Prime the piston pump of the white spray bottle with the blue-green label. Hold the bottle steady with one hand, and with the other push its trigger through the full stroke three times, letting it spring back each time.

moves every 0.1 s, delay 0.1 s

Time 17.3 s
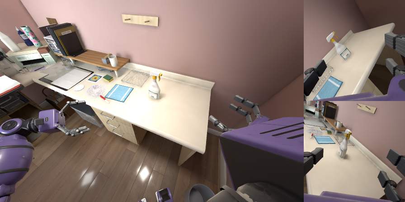C549 R577585314451512586586488550128e597583177 L422604320591515538531536412128e396603218

hold
R500503500 L500504500
R500511500499500500500e500502500 L500513499499500500500e498510499
R500519500e499506500 L501522499e496521497
R500524500499500499500e495513500 L501527499499500499500e496527497
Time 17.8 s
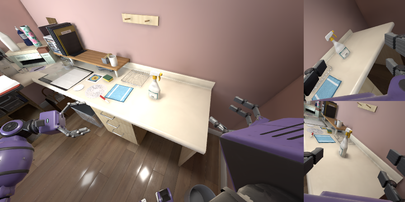C549 R578586311451514586586489551128e597580174 L423607317591516538530535411128e396604215

R500525500e491519501 L499525500e496525499
R500523500e492518501 L499522500e496523499
R500520500e494517501 L500519500e496522499
R500519500501500501500e495517501 L500517501e496521499
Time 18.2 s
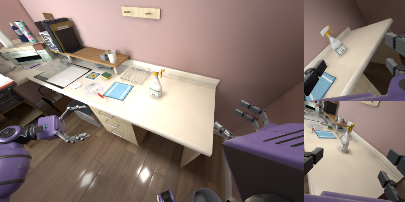C549 R580585306451514586585488551128e597576170 L424606312591515538531535411128e397602210

R500519500e495518501 L500518501e496520499
R500518500e496517501 L500516501501500500500e496519499
R499516500e497516501 L500515500e496518499
R500512500501500500500e498515500 L500511500501500500500e495517499
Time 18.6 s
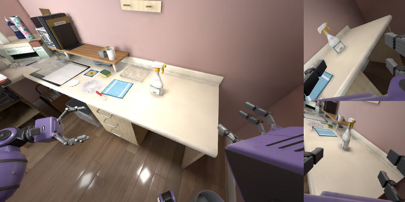C549 R581584303451513586586488551128e596574167 L426604309591515538531535412128e396601206

R500506500e500509500 Le495510499
L499500501
L499499501
L500501500500500500500
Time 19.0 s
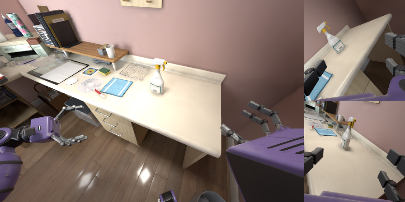C549 R581581302451512586585488550128e596573166 L426600308591515538531536412128e395601205

hold
R500501501500500500460 L501501500
R500503508498499500460 L507501507499499501500
R500506518495498500460 L515502515497497501500
R499508531491497499500 L526502525495495502500
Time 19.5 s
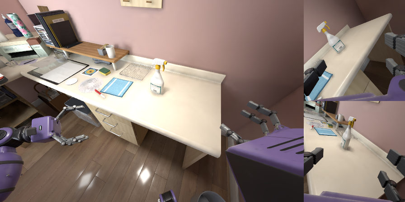C549 R582582304450514585585489552127e603571170 L428601310591516539531536412128e396601206

R497508541488496498460 L534502533493493502500
R495504545486495498460 L537501538492492503500
R492500546486495499460 L537501539492492503500
R489495545487496498460 L537500539492492503500
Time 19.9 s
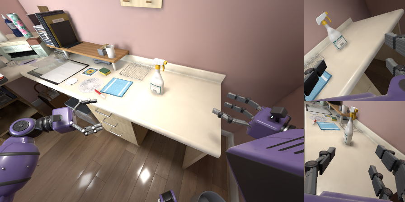C549 R580584322444530578581498559088e633553196 L443601324586524545539527412128e397602215

R487492544487496498460 L537500539491492503500
R484488543487496498460 L536500539491491503500
R483486542487496499460 L536500539492491503500
R481485539487495499460 L537501539492491503500
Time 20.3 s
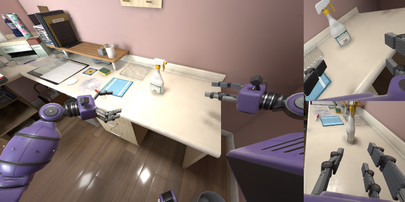C549 R573580341440546566577508564031e644528230 L459601341579534552548518414128e399601231

R479483538488495498478 L536501539491491503500
R477483537488496498500 L536502539491492503500
R475484537487496499500 L536504539492492504500
R473486535487496499500e481482559 L536507539492491504500
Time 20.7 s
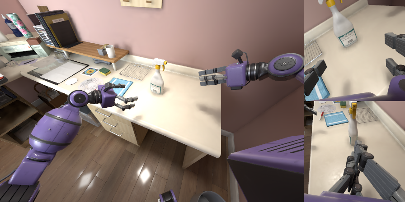C549 R565574356437557553572518567000e642518250 L473602356572542555557510418128e404598245

R471488534488496499500e477482556 L536508539491491503500
R470495529489496499500 L533511536492492503500
R470502525490496499500 L529514531493492503500
R476508517492497499500 L522514524494493503500
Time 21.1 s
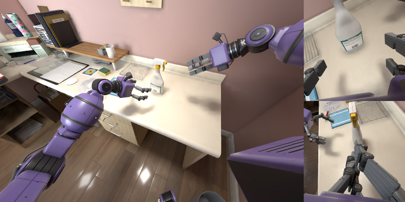C549 R551569371435567534568532567000e629510280 L490606374562553557566503425128e421594266

R484510510495498499500 L515512517495495502500
R492507504498499499500 L508508509
hold
R500500499
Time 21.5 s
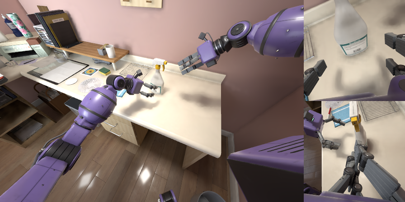C549 R545573376435571527566535566000e625509287 L496610381558558558571500429128e426593270

hold
hold
hold
R500500500
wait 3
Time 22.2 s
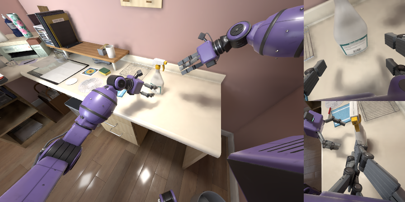C549 R545573376435570528566535566000e625509287 L496610381558558558571500429128e426593270

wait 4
R498503501 L504502505
R496506502 L510505511
R494510503 L516508518
R493513504 L520510523
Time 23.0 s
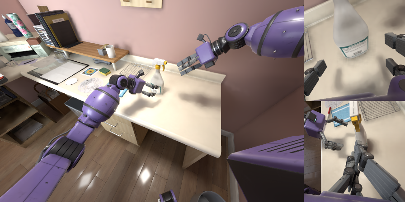C549 R544574376435570528566535566000e624509288 L499612384558558558571500429128e429593272

R492514504 L522510524
R492513504 L522510523
R491512504 L520509521
R491513504499501500500 L518508519
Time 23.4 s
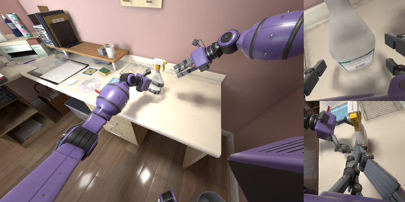C549 R540581378435570528566535566000e620509292 L510617395558558557570500429128e443587281

R491513504 L514506515
R490512505500500500500 L510505511500499501460
R489510505 L505503506500500501460
R489510505 L502501502500500500460
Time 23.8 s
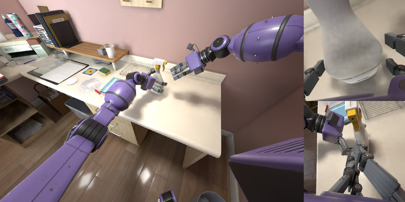C549 R535586380435571528566536566000e616509297 L514619400557558557570500429128e450583285

R490509505e489498510
R491508505e489498510 L501500500500500500460
R493505504 L500500501500500500460
R495504503 L500500501500500500490
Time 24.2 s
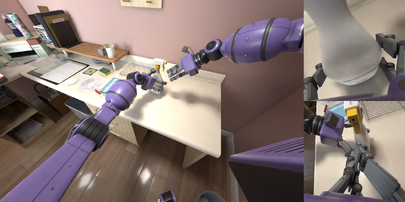C549 R532589382435571527566536566000e612509300 L515619400558558557570500429102e450583286

L500500500500500500490
L500500500500500500490
R500500500
hold
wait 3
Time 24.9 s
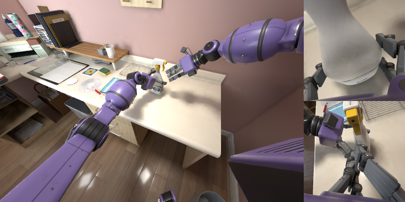C549 R531590383435571528567536566000e611509302 L515619400558558557571500429102e450583286

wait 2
R496500504
R491500507
R489500508 L501500499501500502500
R490500507 L503500498502500503500
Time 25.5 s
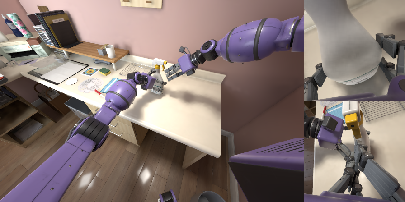C549 R528590385435571527566536566000e608509304 L515619400557558558571500429102e450583285

R491499506 L504500498
R490499507 L505500498503500504500
R489498507 L506500497503501505500
R490498506
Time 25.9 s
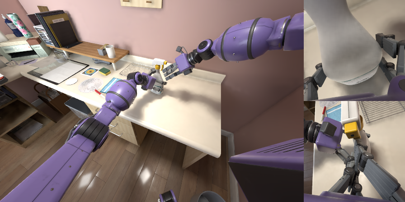C549 R525591387435571527567536565000e605509306 L515619400557559558571500430102e450584285

R492497505 L506500497504501505500
hold
hold
hold
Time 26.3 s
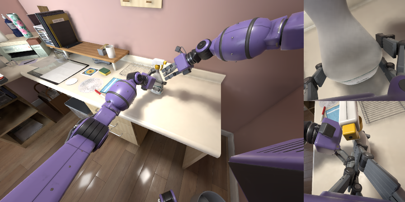C549 R524591387435571527567536565000e605509307 L514619400557559558571500430102e450584285

hold
R499497500 L506500498503501505500
R505497497 L504500499503501504500
R510497494 L502500500502501501500
R511497493 L501500501501501500500
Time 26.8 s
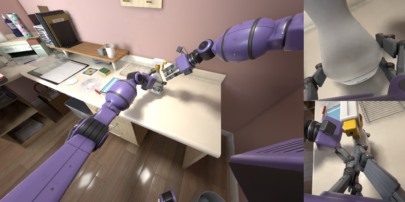C549 R527591386435571527567536565000e606509305 L514619400557559557571500430102e450584285

R507499496 L501500501
hold
R496501502 L501500500501500501500
R490500506 L502500499502500502500
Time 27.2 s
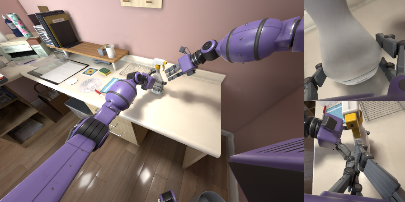C549 R528590385435571528567536566000e609509304 L515619400557558557570501429102e450584285

R488499507 L503500499502500503500
R488499508 L504500498502500504500e497500500
R489498507 L505500498503500505500
R490498507 L506500497
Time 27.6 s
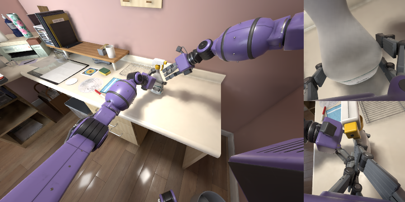C549 R525590387435571527567536565000e605509306 L515619400557559558571500430102e449583285

L506500497504501505500
R493497504
hold
hold
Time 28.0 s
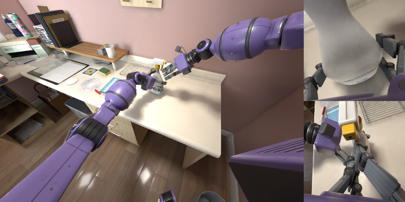C549 R524591387435571527567536565000e605509307 L514619400557559558571499430102e449583285

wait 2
R499496500 L506500499504501505500
R505497496 L505500499503501503500
R510497494 L502500500502501501500
R511498493 L501500501501501500500
